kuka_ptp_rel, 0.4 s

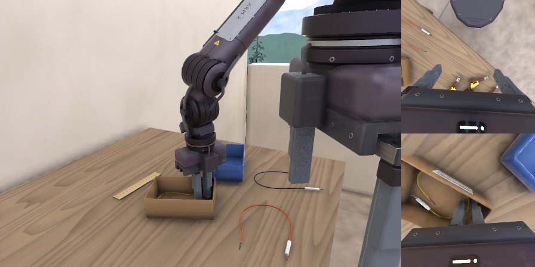R joints -59 129 17 94 -40 16 11, 457 -418 23, 0 1 -100, -89 -45 0, 14. L joints 149 -6 -127 110 -28 42 -150, 371 -59 233, 0 0 -100, 0 100 0, 110. Torso joints 725. Camera 493 125 374, -6 -94 -34, -100 8 -3

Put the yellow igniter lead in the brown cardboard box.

R: PTP_REL {A1 4.64, A2 -0.56, A3 -0.95, A4 1.92, A5 -2.71, A6 1.09, A7 -0.30}
L: PTP_REL {A1 0.03, A2 0.04, A3 0.02, A4 0.08, A5 0.00, A6 -0.04, A7 0.03}
